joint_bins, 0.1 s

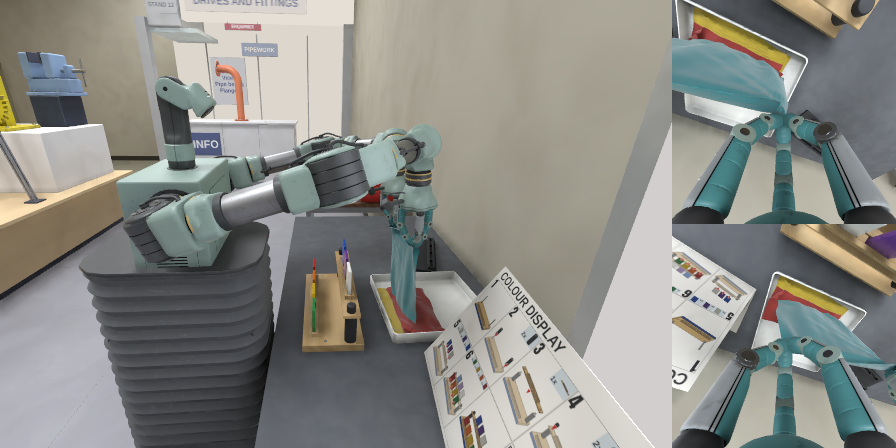R joints 111 16 -102 67 -108 110 111, 602 -102 277, 7 0 -100, 13 99 1, 0, tips 0 -3 148, 8 7 148, -6 5 149. L joints 102 20 -88 69 -125 119 154, 607 116 249, 7 -1 -100, -80 59 -6, 0, tips 0 7 148, 6 -6 149, -7 -5 148. Torso joints 340. Base. Camera 331 -830 617, 9 93 -37, 100 -9 1

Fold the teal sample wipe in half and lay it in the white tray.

125 129 128 129 126 124 132 12 128 128 128 128 128 128 128 128 128 125 128 128 128 127 124 129 13 128 128 128 128 128 128 128 128 128 128 128 128 128
